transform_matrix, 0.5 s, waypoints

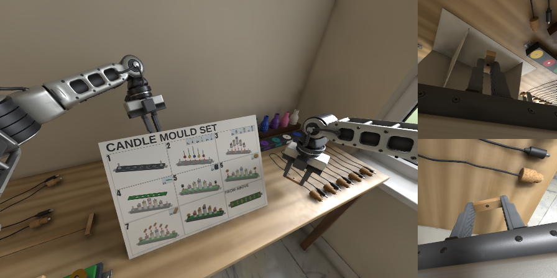R 539 -155 837, 0 0 -100, -44 -90 0, 43. L 463 320 971, -20 -33 -92, 86 -51 0, 13. Base. Camera 124 26 1243, 78 25 -58, 30 -95 0
right matrix: 0.898 -0.440 0.002 0.539 -0.440 -0.898 -0.002 -0.155 0.003 0.001 -1.000 0.837; gripper: 0.043
left matrix: 0.467 0.862 -0.199 0.463 0.795 -0.507 -0.333 0.320 -0.388 -0.002 -0.922 0.971; gripper: 0.013
base: 0.000 0.000 0.000

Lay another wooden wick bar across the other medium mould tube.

right matrix: 0.972 0.236 -0.006 0.444 0.236 -0.972 0.001 -0.071 -0.005 -0.002 -1.000 0.917; gripper: 0.033
left matrix: 0.466 0.862 -0.197 0.462 0.795 -0.506 -0.333 0.320 -0.387 -0.001 -0.922 0.971; gripper: 0.000
